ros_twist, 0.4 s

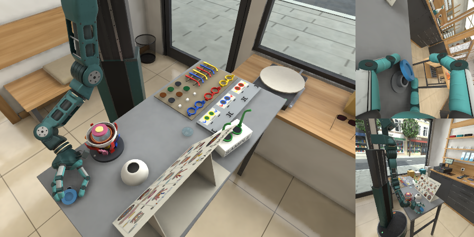R 497 -103 33, 94 14 -31, 29 -83 47, 71, tips 0 -44 152, 38 22 152, -38 22 152. Base. Camera 794 261 759, -66 4 -75, 5 100 1

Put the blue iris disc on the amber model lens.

twist: {linear: {x: 0.000, y: 0.000, z: 0.000}, angular: {x: 0.00, y: 0.00, z: 0.00}}
gripper: {position: 0.063}
thumb: {thumb_x: 0.000, thumb_y: 0.015, thumb_z: 0.005}
index: {index_x: 0.000, index_y: 0.000, index_z: 0.000}
middle: {middle_x: 0.017, middle_y: -0.009, middle_z: -0.001}
cmd_vel: {linear: {x: 0.000, y: 0.000}, angular: {z: 0.000}}
